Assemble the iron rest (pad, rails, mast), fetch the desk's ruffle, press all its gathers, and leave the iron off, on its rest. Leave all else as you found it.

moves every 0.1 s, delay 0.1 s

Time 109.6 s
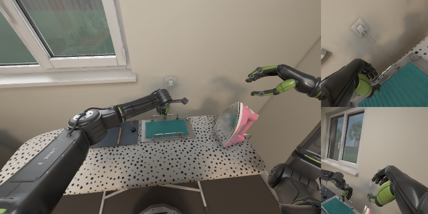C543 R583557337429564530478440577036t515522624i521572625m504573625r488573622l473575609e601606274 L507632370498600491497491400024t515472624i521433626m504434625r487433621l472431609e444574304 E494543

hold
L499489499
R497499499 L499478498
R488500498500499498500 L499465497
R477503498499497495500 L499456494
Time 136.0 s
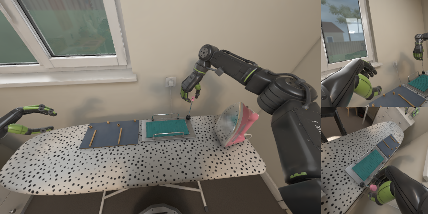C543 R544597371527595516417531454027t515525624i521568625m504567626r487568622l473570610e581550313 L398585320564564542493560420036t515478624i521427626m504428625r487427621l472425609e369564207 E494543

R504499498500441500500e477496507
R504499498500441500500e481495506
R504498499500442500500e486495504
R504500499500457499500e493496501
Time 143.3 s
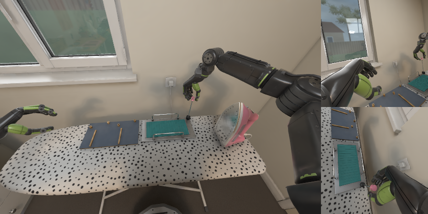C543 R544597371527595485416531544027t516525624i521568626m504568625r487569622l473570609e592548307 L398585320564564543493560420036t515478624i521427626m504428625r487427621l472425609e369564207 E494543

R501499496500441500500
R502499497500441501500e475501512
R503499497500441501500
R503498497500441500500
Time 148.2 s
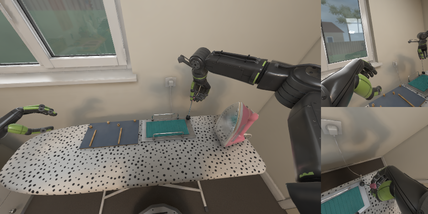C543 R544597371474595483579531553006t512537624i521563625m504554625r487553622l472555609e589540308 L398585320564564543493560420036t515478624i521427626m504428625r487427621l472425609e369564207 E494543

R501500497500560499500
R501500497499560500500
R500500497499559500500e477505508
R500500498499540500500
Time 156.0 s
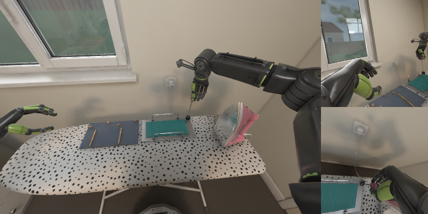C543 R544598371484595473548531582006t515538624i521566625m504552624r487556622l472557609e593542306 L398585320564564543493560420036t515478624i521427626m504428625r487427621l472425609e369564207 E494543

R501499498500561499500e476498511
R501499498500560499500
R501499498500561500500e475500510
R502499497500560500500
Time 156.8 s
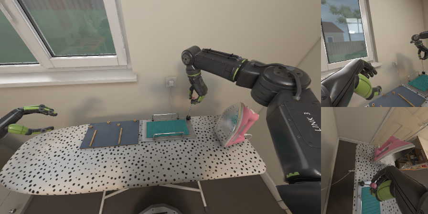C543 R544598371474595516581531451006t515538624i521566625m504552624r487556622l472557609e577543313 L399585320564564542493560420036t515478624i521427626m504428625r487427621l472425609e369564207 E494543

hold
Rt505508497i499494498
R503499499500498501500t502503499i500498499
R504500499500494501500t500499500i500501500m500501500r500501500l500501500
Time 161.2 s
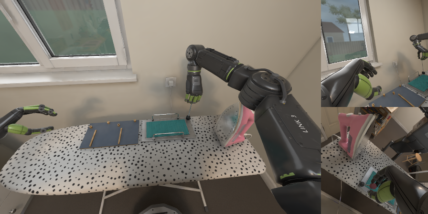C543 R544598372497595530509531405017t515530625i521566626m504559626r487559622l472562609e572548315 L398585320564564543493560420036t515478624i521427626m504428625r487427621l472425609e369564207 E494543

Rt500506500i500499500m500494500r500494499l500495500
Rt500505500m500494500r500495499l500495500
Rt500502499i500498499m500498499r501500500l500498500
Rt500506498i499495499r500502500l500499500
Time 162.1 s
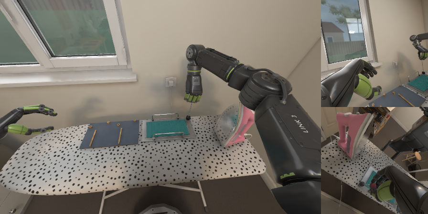C543 R544597372502595531495531405008t514536624i522565625m504554625r487554622l472556609e572549315 L399585320564564542493560420036t515478624i521427626m504428625r487427621l472425609e369564207 E494543

R500500499501552500500e510502498
R501500499500555500500t502510497
R501500500500555500500t503511496i499493498
R501500499501555500500t503513495i499493498
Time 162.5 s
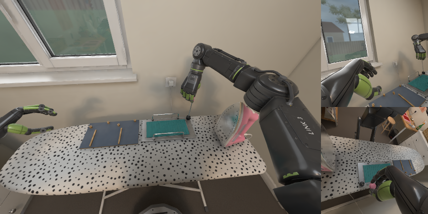C543 R544597372521595522435531430007t514536624i522564625m504553625r487553621l472556609e576549314 L399585320564564542493560420036t515478624i521427626m504428625r487427621l472425609e369564207 E494543

R501500499501555500500t503513496e527501490
R501500499501555500500
R501500498501555500500
R501500498501555500500e522494490
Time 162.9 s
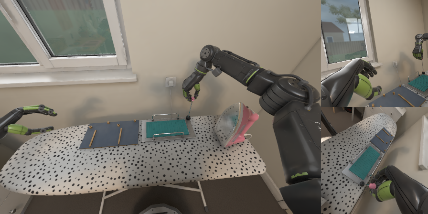C543 R545597371531595497405531509007t514536624i521564625m504553625r487553621l472556609e589550309 L398585320564564542493560420036t515478624i521427626m504428625r487427621l472425609e369564207 E494543

R500500498500555500500
R500500498500555500500
R500500498500554499500t505513496
R500500498500554499500e504488496
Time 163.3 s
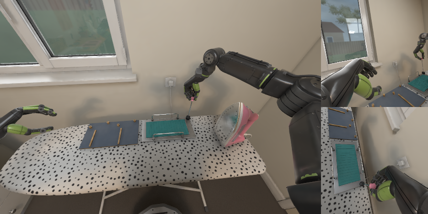C543 R545597371521595477435531569007t514536624i521564625m504553625r487553621l472556609e594547306 L398585320564564543493560420036t515478624i521427626m504428625r487427621l472425609e368564207 E494543

R499500498501555499500
R499500497501555499500
R499500498500555500500
R499500498500555500500e486491507
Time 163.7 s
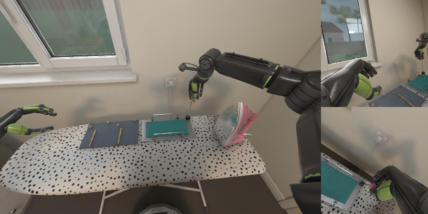C543 R544597371494595470515530594007t514536624i521564625m504553625r487553621l472556609e595543305 L398585320564564543493560420036t515478624i521427626m504428625r487427621l472425609e368564207 E494543

R499500498500555499500
R499500498499554499500
R499500498499554500500e478496510
R499500497500551500500
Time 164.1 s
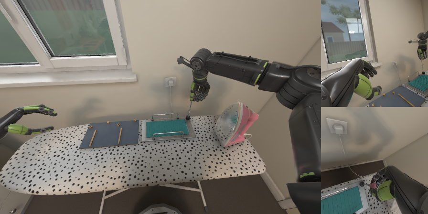C543 R544597371476595481573531560007t515537624i521565625m504553625r487553621l472556609e590541307 L398585320564564543493560420036t515478624i521427626m504428625r487427621l472425609e369564207 E494543

R499500497500532499500t504511496i499490497
Ri499491498
R500500499499502500500
hold
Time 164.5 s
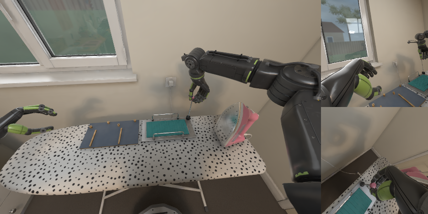C543 R544597371471595492591530528006t514538624i522566626m504553625r487553621l472556609e585540310 L398585320564564542493560420036t515478624i521427626m504428625r487427621l472425609e369564207 E494543

hold
Rt504508498i499493498
R501499499499498501500t501503499i500498499
R501499499499499501500t500499500i500501500m500501500r500501500l500501500
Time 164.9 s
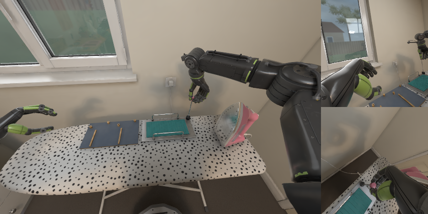C543 R544597371471595491591531529006t514538624i522566626m504553625r487553621l472556609e584540310 L398585320564564542493560420036t515478624i521427626m504428625r487427621l472425609e369564207 E494543

R501500498500501500500t500497500i500503500m500504500r500504500l500504500
R501500497503500498500t501495500i500505500m500506500r500506500l500506500
R502501495506499496500t501484500i499513500m500518501r500513500l500515500
R504502492509499494500t501486500i499512499m500519500l500512500
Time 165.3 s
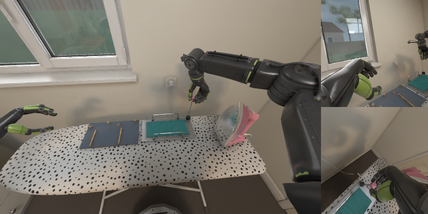C543 R544598371473596494591528530013t514534624i522570626m504555623r487558621l472561609e585540310 L398585320564564543493560420036t515478624i521427626m504428625r487427621l472425609e369564207 E494543

R505503489512498492500i499504500m500519501r500510500l500510500
R504503487514498490500t500497500i500495500m500508500r500508500l500505500
R504505488515498490500i500492500m500501501
R503516492514497494500e505502498
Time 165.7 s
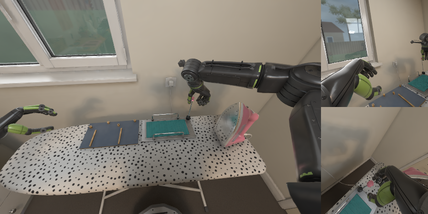C543 R545599367486598511593510535038t515522624i521576626m504574625r487570621l472573609e589539308 L398585320564564542493560420036t515478624i521427626m504428625r487427621l472425609e369564207 E494543

R502530496514496499500m500498501
R500542500513495503500
R500547502512494505500
R500542503510495505500e505524500
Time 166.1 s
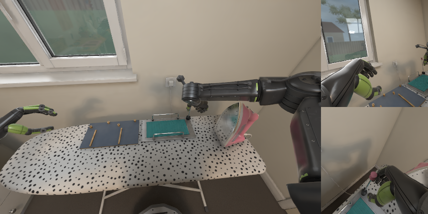C543 R545614367486594530591501542035t515522624i521572625m504573626r487572621l472574609e592544307 L398585320564564543493560420036t515478624i521427626m504428625r487427621l472425609e369564207 E494543

R499535504506497504500e499519502
R497527504502498501500e492515505
R497523504499499499500
R498519505498500499500
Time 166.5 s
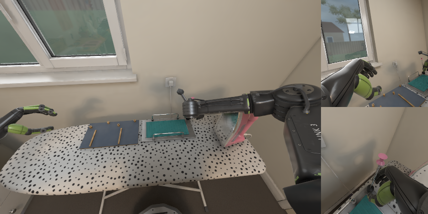C543 R544628369481592535589500546035t515522624i521572625m504572626r487572621l472574609e592553308 L398585320564564542493560420036t515478624i521427626m504428625r487427621l472425609e369564207 E494543

R499516504497500499500
R500509502
hold
R501499499
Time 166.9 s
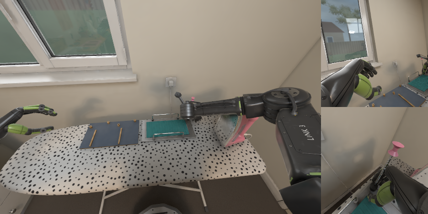C543 R544634371482593532589501546035t515522624i521572625m504572626r487572621l472574609e588557309 L398585320564564542493560420036t515478624i521427626m504428625r487427621l472425609e369564207 E494543

hold
hold
R503499499t500504500i500497500m500496499r500496500l500497500
R505499499501501499500t501507499m500497499r500494500l500495500
Rt500504500i500496500m500495500r500496500
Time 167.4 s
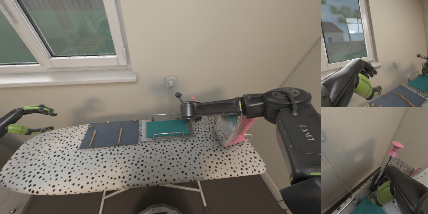C543 R544634371483593533589500546032t515523624i521570625m504571625r487571621l472572609e589556309 L398585320564564542493560420036t515478624i521427626m504428625r487427621l472425609e369564207 E494543

R502500499t500503500i500495500m500496500r500495500l501495500
Rt500502501m500496500r500495500l501495500
Ri500495500m500495500l500495500
Rt500503500i501500500m500495500r500495500l500495500
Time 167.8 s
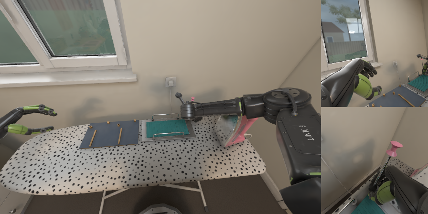C543 R545634371484593533589499546022t515528625i521566626m504565625r487563621l473565609e589557309 L398585320564564542493560420036t515478624i521427626m504428625r487427621l472425609e369564207 E494543

Rt500505500r500495500l500495500
Rt500508498i500495499m500499499l500497500
Rt502520494i499488497m500496498r500498500
Rt502521492i499487496m500494497
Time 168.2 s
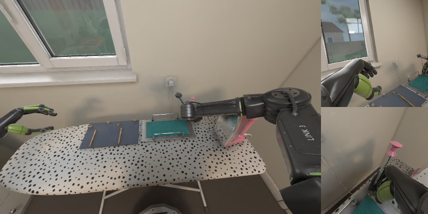C543 R545634371483593533589499546020t515530625i522565626m504564625r487559622l472561609e589557309 L398585320564564542493560420036t515478624i521427626m504428625r487427621l472425609e369564207 E494543

R501499500500501501500t502521492m500493497
R501498499500507500500t502522492i499487496
R501498499500514500500
R501499499500517500500e483503507
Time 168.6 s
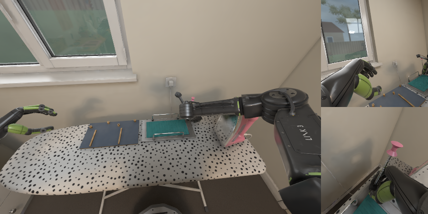C543 R544634371486593534592500539017t514532624i522564625m504564625r487559622l472561609e588557310 L398585320564564542493560420036t515478624i521427626m504428625r487427621l472425609e369564207 E494543

R501499499501517500500t504522492
R501499499501517500500
R502499499500518500500t507522491i499486495m500493497
R502499499500518500500t507524491i499485495m500492497
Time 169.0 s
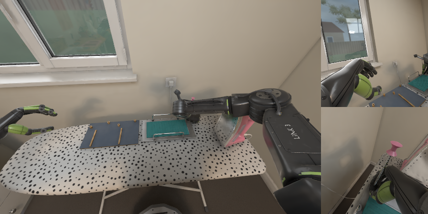C543 R545635371495593537599500515017t512532624i522564625m504564625r487559622l472561609e581559313 L399585320564564542493560420036t515478624i521427626m504428625r487427621l472425609e369564207 E494543

R502499499500517500500t508528489i499484494m500491497
R502499499500517500500t509531487i498482493m501491497e483504504
R502499500500517500500
R502499500500518500500t510531486
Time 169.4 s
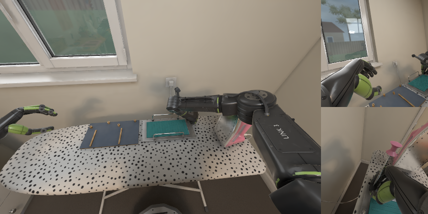C543 R545635371505593537599500486015t511532623i522563625m504563625r487559622l472561609e572563315 L399585320564564542493560420036t515478624i521427626m504428625r487427621l472425609e369564207 E494543

R502499500501518500500t511531486e485515501
R502498500501517499500e487526498
R502499500500516499500t513530487m500490496e485530497
R503499499500511500500
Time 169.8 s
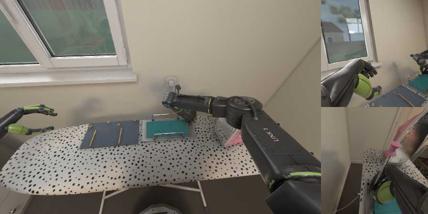C543 R545634371514593534593500462015t509533623i522563625m504564625r487559622l472561609e566571314 L399585320564564542493560420036t515478624i521427626m504428625r487427621l472425609e369564207 E494543

Rt515530487
hold
hold
R506498499501490500500t508516495i499490497m500495498
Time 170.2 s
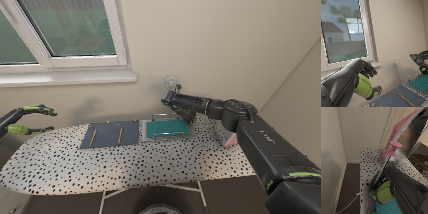C543 R545634371515593534591500459015t510533623i522563625m504563625r487559622l472561609e566573314 L399585320564564542493560420036t515478624i521427626m504428625r487427621l472425609e369564207 E494543

R508498499501479499500t499500500i500499500m500501500
R508498499501475499500t499498500i500502500m500503500r500502500l500502500
R506498500500476500500t498498499i500505500m500506500r500505500l500505500
R504499499500479500500t500493499i500511500m500510500r500513500l499513500
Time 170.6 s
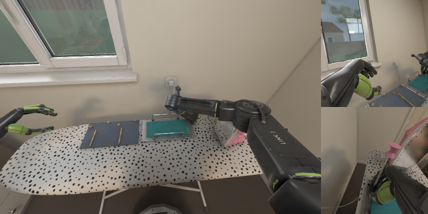C543 R546634371504593538600500491024t511526624i522565625m504565625r487561622l472563609e577570312 L399585320564564542493560420036t515478624i521427626m504428625r487427621l472425609e369564207 E494543

R502499499500482500500t503494499i500507500m500507500r500511500l500512500
R502495496502483500500t504495500r500509500
R503488493504482501500t504498501
R507478489503476501500t502500501
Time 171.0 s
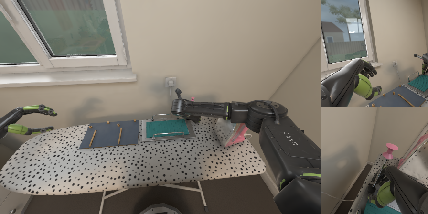C543 R546633370495592539599499513037t513520623i522572625m504572625r487572622l472574609e583569310 L398585320564564542493560420036t515478624i521427626m504428625r487427621l472425609e369564207 E494543

R512469485500469500500e550473477
R520459484499463500500e559466465
R524450484499459500500t500495500i499507500m500507500r500506500l500507500
R521447482500459495500t500491500i499510500m500510500r500510500l501508500
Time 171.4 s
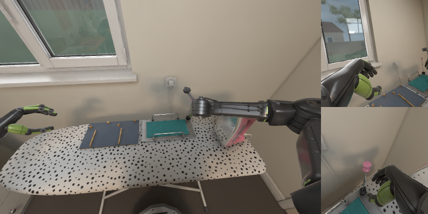C543 R552615363475592531576499565038t515520624i521573625m504573625r487574622l472576609e610556294 L398585320564564543493560420036t515478624i521427626m504428625r487427621l472425609e369564207 E494543

R515448480501461491500
R510450480501464489500i500505500l500505500
R510452481503465488500
R510455481505465488500
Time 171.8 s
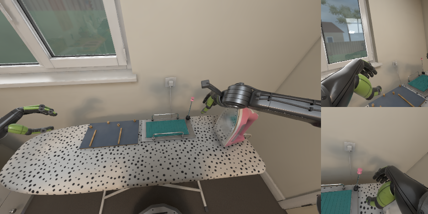C543 R557596356474595520536490593055t515512624i521582625m504582625r487583622l473584609e621550280 L398585321564564542493560420036t515478624i521427626m504428625r487427621l472425609e368564208 E494543

R509459481506467490500
R509463483507468491500
R508469485508470491500
R507474488509471492500
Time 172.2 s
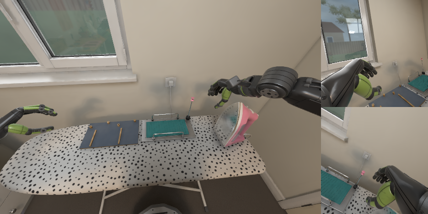C543 R561578347481596519481477596055t515512624i521582625m504582625r487583622l472585609e629549263 L398585321564564543493560421036t515478624i521427626m504428625r487427621l472425609e368564208 E494543

R505479490510472494500
R504486492510473495500
R503491495510476496500
R502496497507485498500
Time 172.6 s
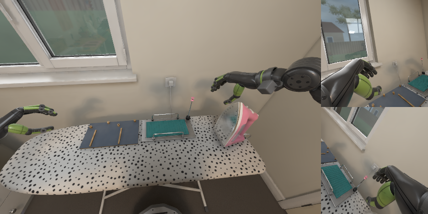C543 R562571344480595525448468579055t515512624i521582625m504582625r487583622l472585609e631551257 L398585321564564543493560420036t515478624i521427626m504428625r487427621l472425609e368564208 E494543

R501499499
hold
hold
hold
B499500500
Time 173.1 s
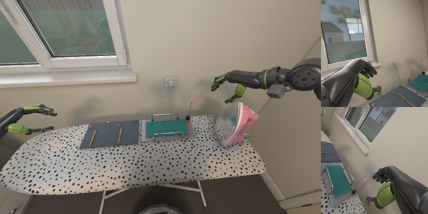C543 R562571344479594527441466573055t515512624i521582625m504582625r487583622l472585609e631551256 L398585321564564543493560420036t515478624i521427626m504428625r487427621l472425609e368564208 E494543

B492502499
B479505499
B464508498
B453511497
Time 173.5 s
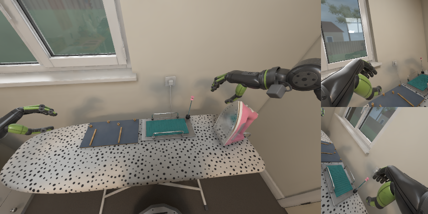C543 R562572344479594526441466574055t515512624i521582625m504582625r487583622l472585609e631551253 L398585320564564542492560420036t515478624i521427626m504428625r487427621l472425609e368564205 E494543

B448512497
B448512497
B455510497
B466508498
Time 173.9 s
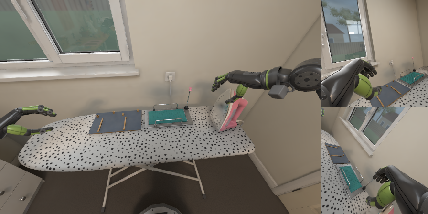C543 R562570344479594528441465573055t515512624i521582625m504582625r487583622l472585609e631551257 L398584320564564543493561421036t515478624i521427626m504428625r487427621l472425609e369564209 E494543

B481504499
hold
hold
hold
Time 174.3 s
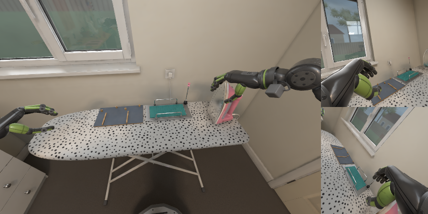C543 R562571345479594527441466573055t515512624i521582625m504582625r487583622l472585609e631551258 L398585322564564543493560421036t515478624i521427626m504428625r487427621l472425609e368564210 E494543

hold
hold
hold
hold
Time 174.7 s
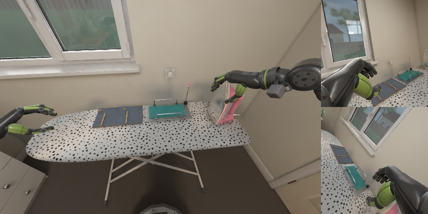C543 R562571344479594527441466573055t515512624i521582625m504582625r487583622l472585609e631551256 L398585320564564543493560420036t515478624i521427626m504428625r487427621l472425609e368564208 E494543

hold
hold
hold
hold
